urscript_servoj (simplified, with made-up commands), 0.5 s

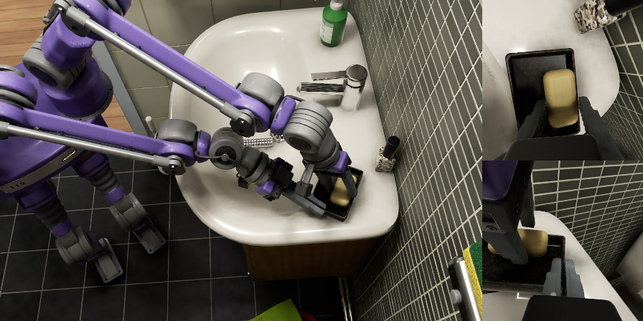R joints -51 59 115 -42 32 43, 562 454 876, 75 43 -50, 50 -87 0, 3. L joints 28 35 109 -2 62 93, 563 515 892, 28 24 -93, 81 46 36, 41. Torso joints 291. Camera 790 160 1774, -41 23 -88, 58 81 -6
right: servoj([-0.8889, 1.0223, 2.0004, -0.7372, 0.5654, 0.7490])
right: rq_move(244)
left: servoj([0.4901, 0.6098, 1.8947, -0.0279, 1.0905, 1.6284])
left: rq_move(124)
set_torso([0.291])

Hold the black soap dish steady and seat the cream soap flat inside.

right: servoj([-0.8888, 1.0231, 2.0000, -0.7376, 0.5651, 0.7492])
right: rq_move(255)
left: servoj([0.4888, 0.6278, 1.9261, -0.0275, 1.0911, 1.6299])
left: rq_move(156)
